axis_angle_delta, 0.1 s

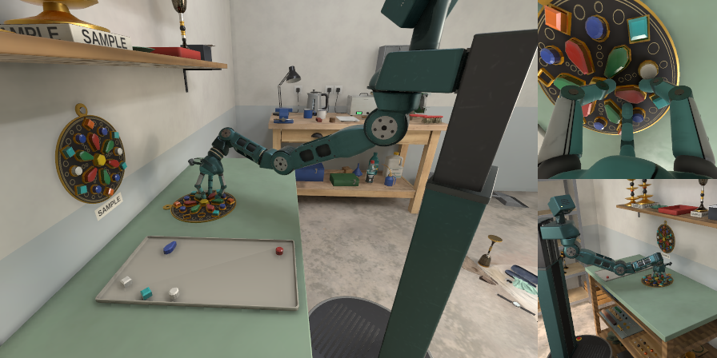R 632 240 23, 1 17 -99, -4 -99 -17, 41, tips 0 -28 153, 25 14 152, -25 14 153. Base. Camera -153 714 478, 63 -66 -40, -72 -69 0

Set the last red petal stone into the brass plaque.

position: 0.0 0.0 0.3; rotation: 0.03 0.04 1.00 0.3; gripper: 4.1; thumb: 0.0 0.0 0.0; index: 0.1 0.0 0.0; middle: 0.1 0.0 -0.1
base: 0.0 0.0 0.0
